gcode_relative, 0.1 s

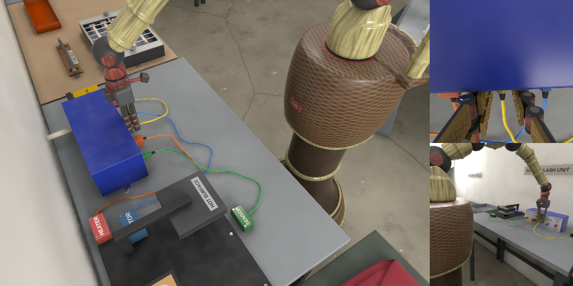R 756 -158 66, 1 0 -100, 11 -99 0, 26. Base. Camera 787 594 802, -26 -58 -77, -91 42 -1

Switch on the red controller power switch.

G91 G1 X-1.4 Y-1.1 Z7.8 A0.0 B0.0 C0.0 S32.8
